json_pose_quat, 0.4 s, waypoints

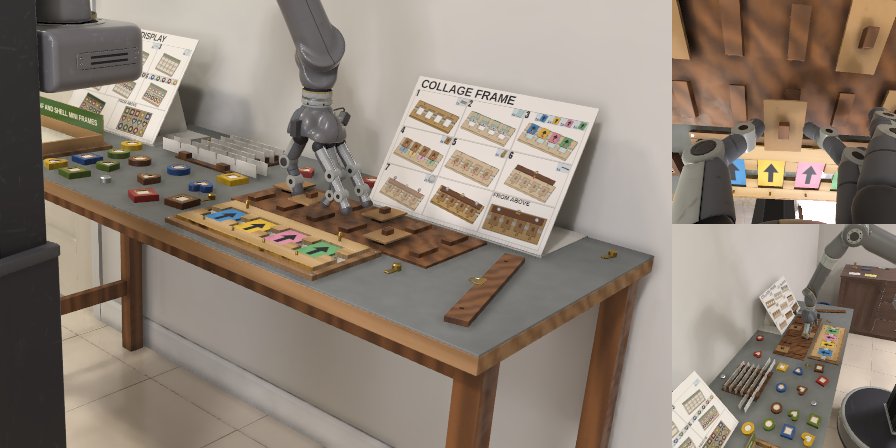R 585 -125 61, 0 0 -100, -16 -99 0, 51, tips 0 -38 176, 30 113 166, 0 36 178, -30 112 167. Base. Camera -802 -980 539, 82 47 -32, 51 -86 6
{"arm": {"position": [0.585, -0.125, 0.061], "rotation": [0.000, 0.997, -0.082, 0.001], "gripper": 0.051, "thumb": [0.000, -0.038, 0.176], "index": [0.030, 0.113, 0.166], "middle": [0.000, 0.036, 0.178], "ring": [-0.030, 0.112, 0.167]}, "base": [0.000, 0.000, 0.000]}

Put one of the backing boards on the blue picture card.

{"arm": {"position": [0.513, -0.048, 0.069], "rotation": [0.001, 0.997, -0.082, 0.001], "gripper": 0.037, "thumb": [0.000, -0.035, 0.175], "index": [0.030, 0.108, 0.169], "middle": [0.000, 0.031, 0.177], "ring": [-0.030, 0.108, 0.169]}}
